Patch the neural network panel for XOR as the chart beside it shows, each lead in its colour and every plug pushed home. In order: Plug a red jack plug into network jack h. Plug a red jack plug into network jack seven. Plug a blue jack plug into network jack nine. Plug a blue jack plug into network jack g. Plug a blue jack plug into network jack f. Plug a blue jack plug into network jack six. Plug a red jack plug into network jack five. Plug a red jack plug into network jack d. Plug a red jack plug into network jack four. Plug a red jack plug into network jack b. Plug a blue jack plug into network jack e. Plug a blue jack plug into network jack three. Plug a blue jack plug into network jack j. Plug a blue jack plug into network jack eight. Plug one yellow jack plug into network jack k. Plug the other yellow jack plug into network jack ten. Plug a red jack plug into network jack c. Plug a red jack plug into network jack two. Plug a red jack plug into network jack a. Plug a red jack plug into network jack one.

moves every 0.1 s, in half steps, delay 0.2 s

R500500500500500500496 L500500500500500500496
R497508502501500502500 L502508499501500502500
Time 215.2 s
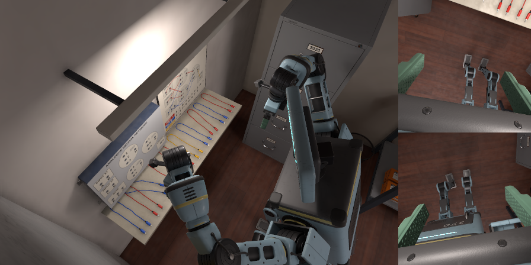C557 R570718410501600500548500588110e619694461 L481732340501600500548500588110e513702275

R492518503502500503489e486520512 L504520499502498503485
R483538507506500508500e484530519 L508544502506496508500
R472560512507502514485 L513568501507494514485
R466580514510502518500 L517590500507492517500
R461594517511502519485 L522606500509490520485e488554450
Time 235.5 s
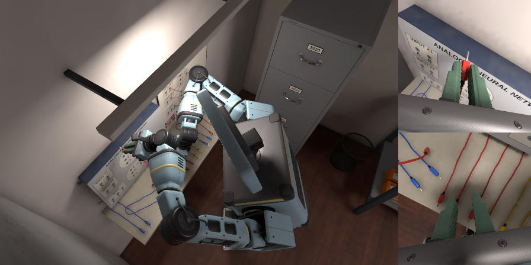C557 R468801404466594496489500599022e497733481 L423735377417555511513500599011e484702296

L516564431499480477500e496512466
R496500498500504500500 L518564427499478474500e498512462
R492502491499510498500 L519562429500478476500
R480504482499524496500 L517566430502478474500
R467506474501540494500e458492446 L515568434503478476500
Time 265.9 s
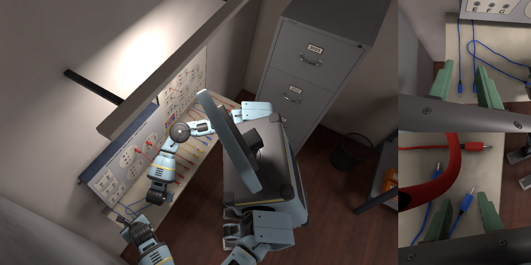C557 R458836367512591540596500471036e477750410 L422796322456579543569500572032e496740240

hold
hold
R500500500
R500500500500500500464
hold
R500500500
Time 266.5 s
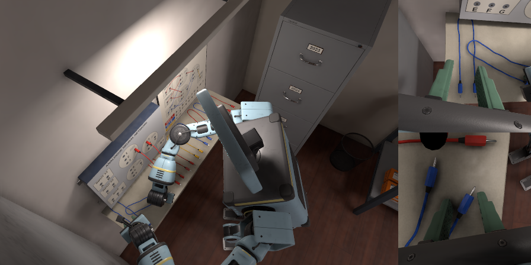C557 R458839367512591540596500472036e477753409 L422796322456579543569500572032e496740240

hold
hold
hold
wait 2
R501490502
R502478503 L501500502
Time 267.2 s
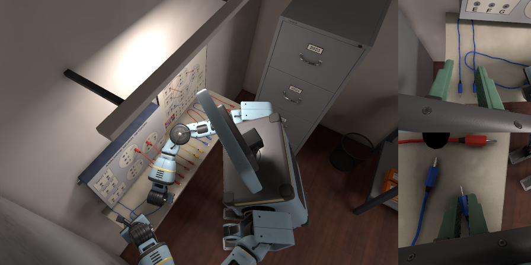C557 R458839368512591540596500472011e477753409 L422796322456579543569500572032e496740240

R507466500498500501500 L505506511499504498500
R517460496497500502500 L511514524497506499500e487498513
R530466487492500503500 L521524541496510498500e480500521
R543474478488500503500 L530532557498514497500e473504531
R551480475485498503500 L534540571497518495500
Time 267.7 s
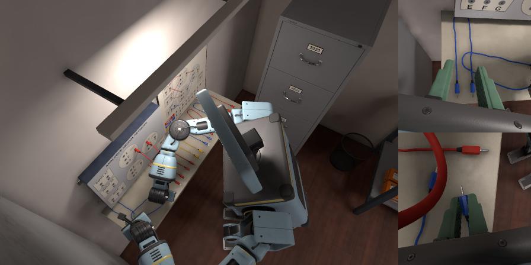C557 R460832367510592538596501473011e476748412 L424798325457579543572500570032e495740241

R550480470485498503500 L535540573495518496500
R551484472485500503500 L536544574495518496500
R553482471485500503500 L536542574496518498500
R553482471483498504500e501480504 L536542574496520498500
R553484471485498503500 L536542574495520496500
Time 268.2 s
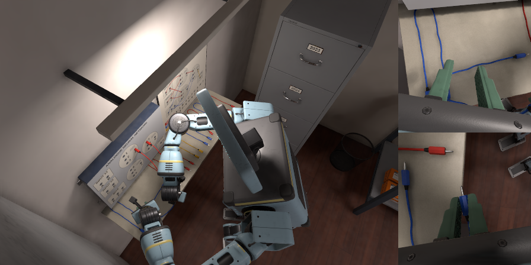C557 R474826360507596525596500473011e476742416 L433809344468583546582500557032e487743251

R552484469485498503500 L536540574495518496500e469514560
R550484470485500503500 L536542574494518499500e471514564
R551482472485500503500 L535542573494518499500e474518564
R551482472483498504500 L537542572496518498500e478522566
R551484472486498505500 L536540570496518498500
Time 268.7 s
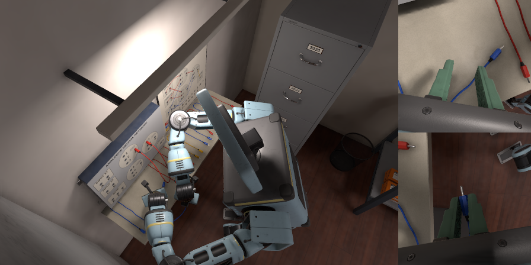C557 R488822352503599512597500474011e476738417 L443820364478585547591500542032e478748267

R545484474488498503500 L530534565494516499500
R537490480489500502500 L526530548496512498500
R523494487491500501500 L515518533497508499500
R510496493 L507508514
L502502503
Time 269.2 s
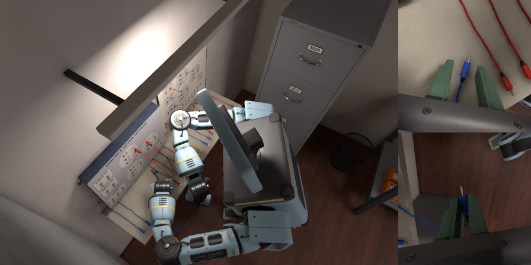C557 R499818346500600500597500475011e477735415 L451829380486588546596500529032e473753283

R500500500
hold
hold
hold
L501510494503500501495
L503522491506500501491
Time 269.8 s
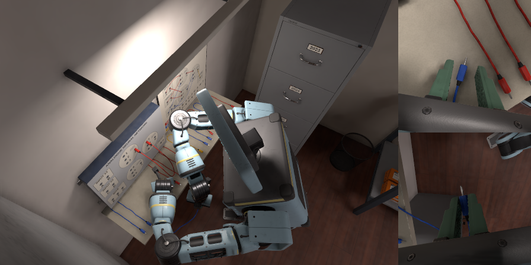C557 R500818345500600499597500475011e477735415 L451830382487588546596500528032e473754285

L503534491
L501536494
L501530497
L499516498501500502500
L500508500
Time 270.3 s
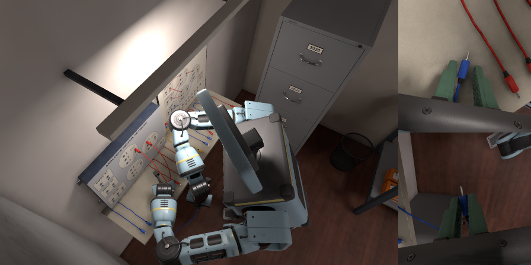C557 R500818345500600499597500475011e477735415 L452836380486587548596500528023e474758284

hold
hold
L500502500499500498477
hold
L500502500500500500500
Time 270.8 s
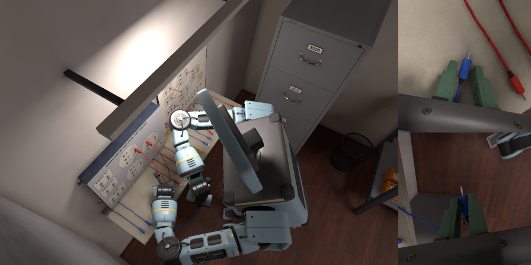C557 R500818345500600499597500475011e477735415 L452838380486586549596500528023e474760284

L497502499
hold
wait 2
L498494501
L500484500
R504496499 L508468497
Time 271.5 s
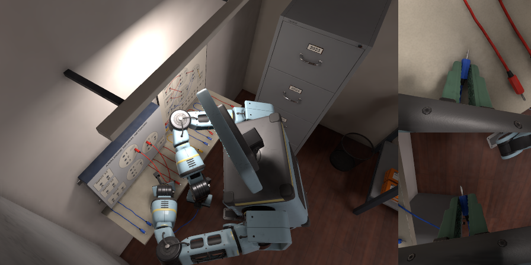C557 R500818345500600499597500475011e477735415 L452838380486586549596500528011e474760284

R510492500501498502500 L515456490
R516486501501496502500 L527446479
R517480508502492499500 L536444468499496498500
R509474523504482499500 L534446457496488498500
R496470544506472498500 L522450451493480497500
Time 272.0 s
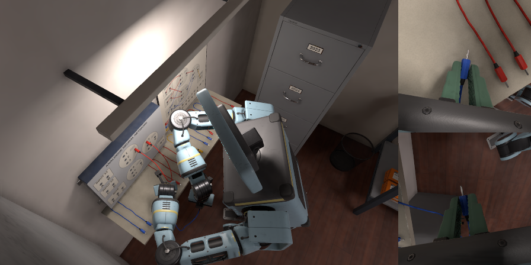C557 R502815346500600499597500477011e477734414 L456828377486586549596500528012e474754279

R478468566509460499500 L503456447492468496500e510464469
R460468583514450500500 L485462447489458495500e507462475
R451468592516446501500e510464575 L475464447488452493500
R449468598517442503500 L474464445489450491500
R449468598515442504500 L472464444488450489500
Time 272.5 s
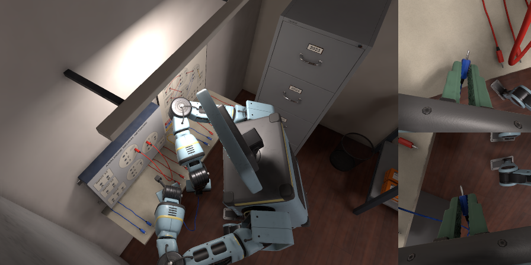C557 R497807361499600507599500512011e477728426 L458815363477590537584500554011e477745269

R447468597516442506500 L470466445489450488500
R446466595514446510500 L467466448492452491500
R444464592510450515500e541472591 L462466451494454492500
R441460577500466524500e550474597 L450468466499458498500
R436454563490480531500e556484595 L432472481502466506500
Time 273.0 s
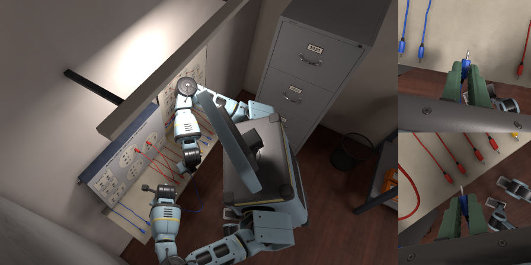C557 R482798387486598516580502560011e483721450 L450806348473595517552500585011e479737265

R432460549483490539500e556498592 L417482506503482512500
R425468542478492542500 L407490527507500517500
R421484540480486538500 L407502545508518519500
R422498539483482531500 L414508554508528519500
R433506534487482523500 L429510551507528514500
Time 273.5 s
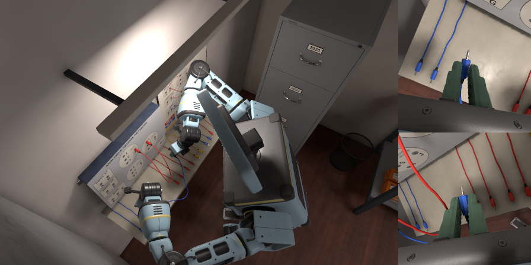C557 R464789402454589499563534570011e497719475 L429801348463592515536500593011e478736269

R446506527491486518500 L445508543506524513500
R466504518493492512500e522516521 L464506529504516509500
R482502510497496507500 L480504516
R492500503
R498502501 L499500503
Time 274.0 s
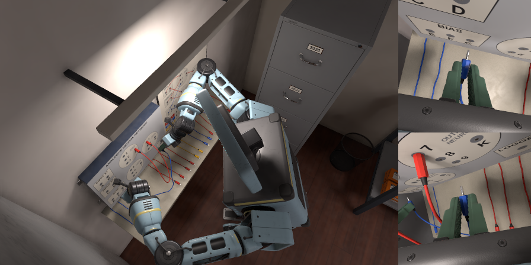C557 R450790410441579484547550573011e507728489 L413803359458587527553500585011e474742278

L500502500501500502500
R500500500
hold
hold
hold
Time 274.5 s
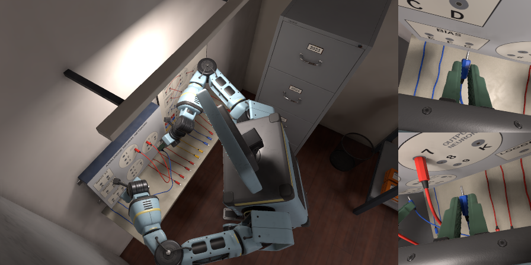C557 R449790410440579484547550573011e508728489 L413803360457586527554500584011e474742278

hold
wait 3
R514498493502504496500 L515498490498494497500e503488493
R530496484503510491500 L532494476498486494500e506480481
R553490468508518483500 L554490455496474491500e512472468
R570486457510524476500 L574494442493466486500
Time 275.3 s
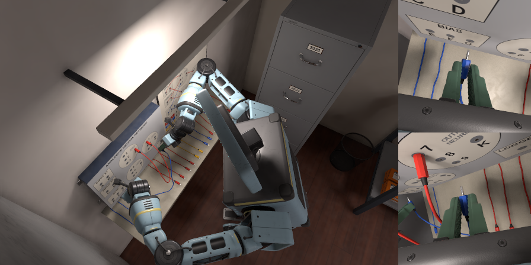C557 R451790409441580486549548572011e507728489 L415803358457587525551500586011e474741278

R572484456509524474500 L575508446494466487500
R558486465503518476500 L564532463496470491500
R536488478499510481500 L540562492499480498500
R514490488497504488500 L520588515502488506500
R503494493495500493500 L511600524503494508500
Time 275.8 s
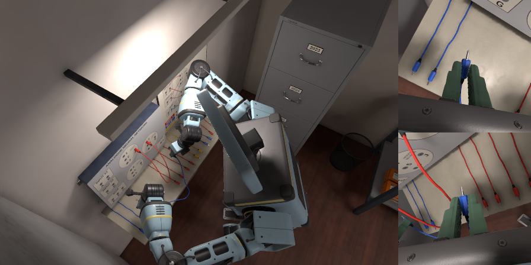C557 R467786399457590500569533564011e497719475 L432806347460591511526500597011e477737270

L506594523502498506500
R500498500497500499500 L504576517499500498500
L504560509497498488500
R500500500 L505546504495500479500
L504534499495500475500
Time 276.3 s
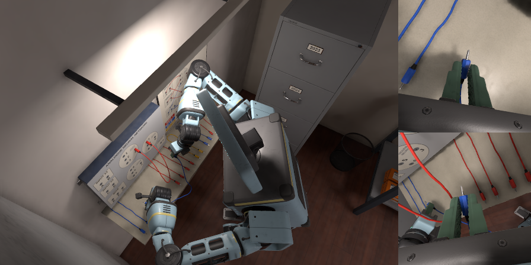C557 R468785398461592498571532563011e497718475 L434829352458590509522500598011e475751276

L504522499496500476500
L504514499499500484500
L503506501500500493500
hold
hold
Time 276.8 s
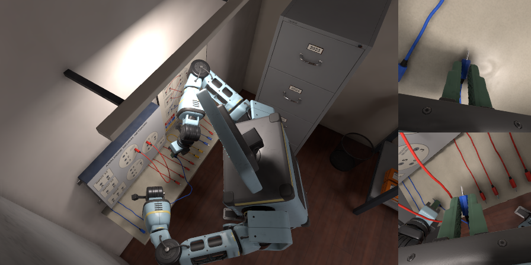C557 R468785398461592498571532563011e497718475 L436837352475597506521499598011e474755281

hold
L500500500500500500511
hold
hold
L499492498
L499484498e499484498
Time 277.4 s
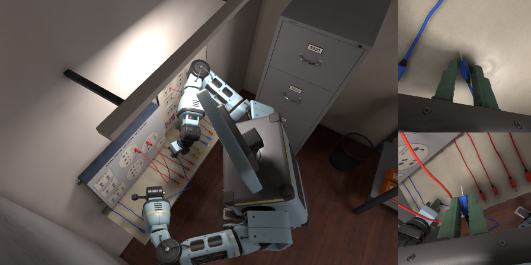C557 R468785398461592498571532563011e497718475 L436837352476597506521499598022e474755281

L497476499501500512500
L497470502503500522504
L496474501506500530500
L493484500508500533500
L496494501506500523500
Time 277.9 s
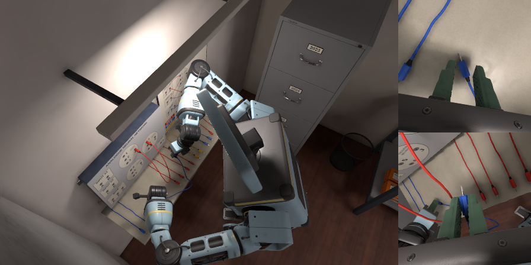C557 R468785398461592498571532563011e497718475 L435831352465593508521500598026e474751279

hold
hold
L500500500
hold
hold
